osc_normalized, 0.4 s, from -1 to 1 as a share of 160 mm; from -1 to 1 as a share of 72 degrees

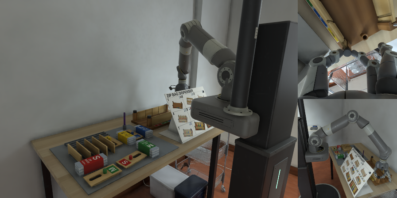R 634 -239 104, 0 0 -100, 91 -42 0, 21, tips 0 -24 176, 30 98 175, 0 21 178, -30 99 174. Base. Camera -404 749 493, 81 -54 -24, -55 -84 2

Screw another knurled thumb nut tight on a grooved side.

[-0.005, 0.004, 0.000, -0.001, -0.004, -0.682, 0.91, 0.000, 0.000, 0.000, 0.000, -0.015, 0.005, 0.000, 0.000, 0.000, 0.000, -0.025, 0.014, 0.000, 0.000, 0.000]
